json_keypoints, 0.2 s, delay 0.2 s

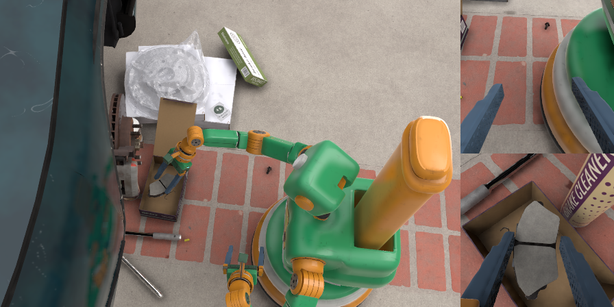R 532 -166 106, 44 41 -80, 69 -72 0, 53. L 235 71 239, -6 -77 -63, -99 -3 14, 80. Camera 295 530 1807, 1 -44 -90, -99 -11 4
{"right": {"points": [479.4, -215.7, 202.2, 506.8, -139.8, 106.2, 557.0, -192.6, 106.4]}, "left": {"points": [242.3, 164.1, 314.8, 185.3, 69.5, 246.3, 284.3, 72.9, 232.2]}}

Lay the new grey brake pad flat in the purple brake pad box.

{"right": {"points": [482.1, -212.4, 164.4, 512.9, -140.1, 68.5, 556.3, -185.5, 68.7]}, "left": {"points": [242.1, 164.0, 314.8, 185.3, 69.3, 246.3, 284.2, 72.8, 232.3]}}
